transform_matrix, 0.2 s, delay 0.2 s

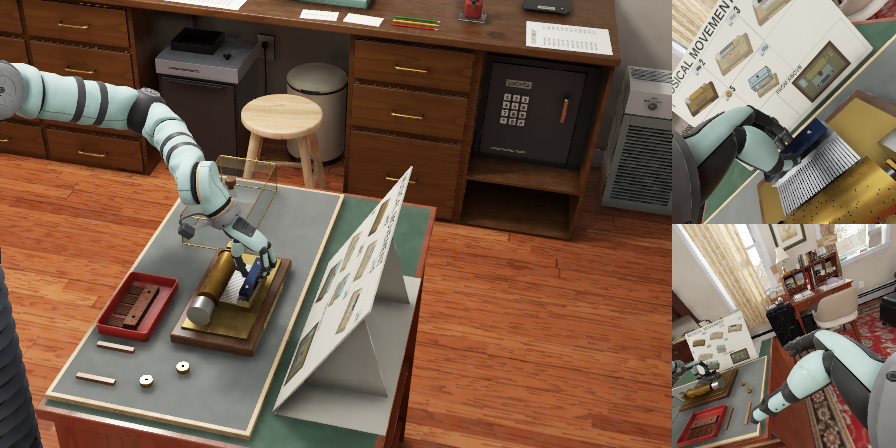R 411 -136 1079, -5 91 -41, 99 0 -10, 81, tips 13 -10 103, 18 89 104, 3 90 105. L 506 430 896, 1 0 -100, -92 -40 -1, 14, tips 13 -25 104, 18 -52 105, 3 -52 105. Base. Camera 1328 -485 1894, -46 67 -58, 81 59 4
right matrix: 0.091 0.995 -0.046 0.411 0.415 0.005 0.910 -0.136 0.905 -0.102 -0.413 1.079; gripper: 0.081; thumb: 0.013 -0.010 0.103; index: 0.018 0.089 0.104; middle: 0.003 0.090 0.105
left matrix: 0.400 -0.917 0.014 0.506 -0.917 -0.400 0.002 0.430 0.004 -0.014 -1.000 0.896; gripper: 0.014; thumb: 0.013 -0.025 0.104; index: 0.018 -0.052 0.105; middle: 0.003 -0.052 0.105
base: 0.000 0.000 0.000

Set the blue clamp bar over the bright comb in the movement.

right matrix: 0.090 0.995 -0.046 0.411 0.414 0.005 0.910 -0.136 0.906 -0.101 -0.412 1.079
left matrix: 0.399 -0.917 0.015 0.505 -0.917 -0.399 0.002 0.430 0.004 -0.014 -1.000 0.895; gripper: 0.000; thumb: 0.015 -0.037 0.101; index: 0.018 -0.044 0.102; middle: 0.004 -0.048 0.103
